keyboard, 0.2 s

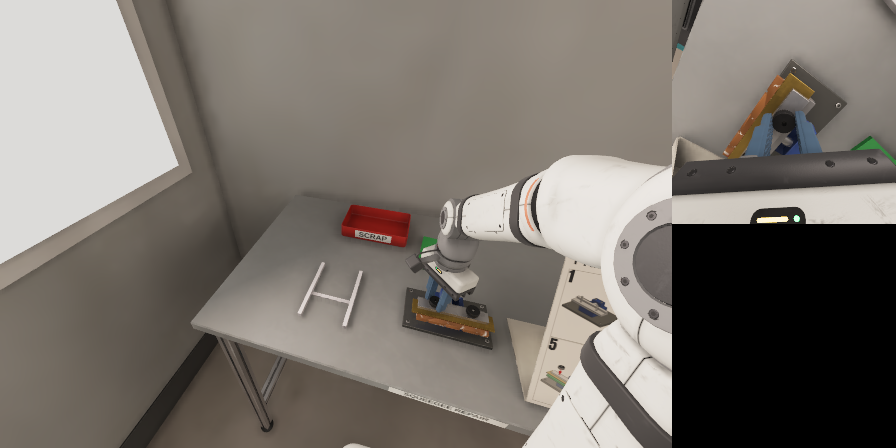R 225 501 379, -1 100 -1, -41 0 91, 26. Camera 590, 0 60 80, 100 0 0

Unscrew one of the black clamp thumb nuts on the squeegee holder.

> q26 x6
